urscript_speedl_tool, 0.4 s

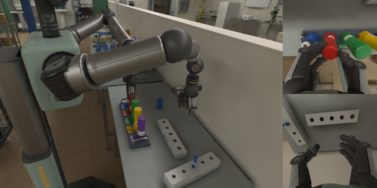R 249 501 741, 0 100 0, -25 0 97, 55, tips 0 -37 145, 23 35 146, 0 35 147, -23 35 147. L -52 561 974, 0 100 1, 15 1 -99, 36, tips 0 27 144, 23 -15 147, 0 -27 146, -23 -10 145. Base. Camera 721, 1 49 87, 100 -2 0

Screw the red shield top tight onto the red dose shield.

speedl(in_tool([0.001, 0.000, 0.000, 0.00, 0.00, 0.00]), a=5) # right
rq_move(145) # right
set_thumb([0.000, 0.000, 0.000]) # right
set_index([0.000, 0.000, 0.000]) # right
set_middle([0.000, 0.000, 0.000]) # right
set_ring([0.000, 0.000, 0.000]) # right
speedl(in_tool([-0.001, 0.000, 0.002, 0.01, 0.00, 0.26]), a=5) # left
rq_move(211) # left
set_thumb([0.000, 0.000, 0.000]) # left
set_index([0.000, 0.006, -0.004]) # left
set_middle([0.000, 0.000, 0.000]) # left
set_ring([0.000, -0.014, 0.007]) # left
set_base([0.000, 0.000, 0.000])
